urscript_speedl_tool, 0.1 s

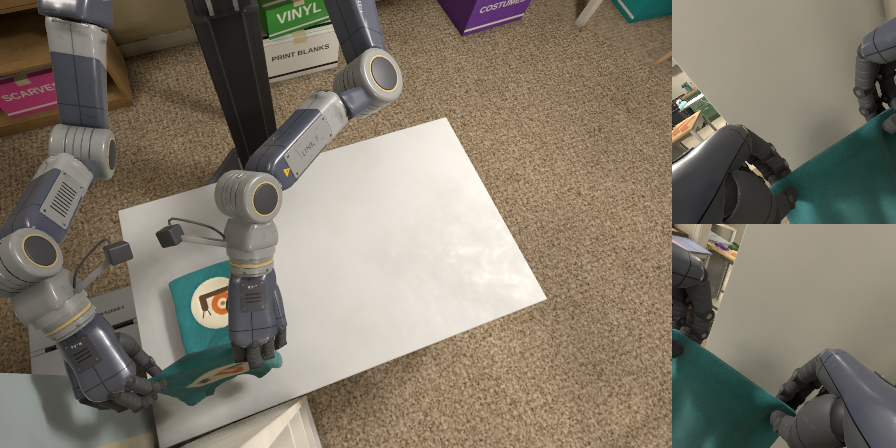R -240 632 13, 29 95 -15, 43 -27 -86, 3, tips 16 43 122, 19 61 126, 4 61 126, -13 53 121, -28 56 109. L -113 632 58, -12 94 -31, -20 28 94, 3, tips 16 -43 121, 20 -61 125, 4 -60 124, -13 -55 122, -28 -57 110. Base. Camera 922, 4 92 38, 100 -4 0

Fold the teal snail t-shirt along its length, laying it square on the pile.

speedl(in_tool([-0.007, 0.012, 0.023, 0.00, 0.00, 0.00]), a=5) # right
rq_move(255) # right
set_thumb([0.000, 0.000, 0.000]) # right
set_index([0.000, 0.000, 0.000]) # right
set_middle([0.000, 0.000, 0.000]) # right
set_ring([0.000, 0.000, 0.000]) # right
set_little([0.000, 0.000, 0.000]) # right
speedl(in_tool([-0.004, -0.011, 0.027, 0.00, 0.00, 0.00]), a=5) # left
rq_move(255) # left
set_thumb([0.000, 0.000, 0.000]) # left
set_index([0.000, 0.000, 0.000]) # left
set_middle([0.000, 0.000, 0.000]) # left
set_ring([0.000, 0.000, 0.000]) # left
set_little([0.000, 0.000, 0.000]) # left
set_base([0.000, 0.000, 0.00])
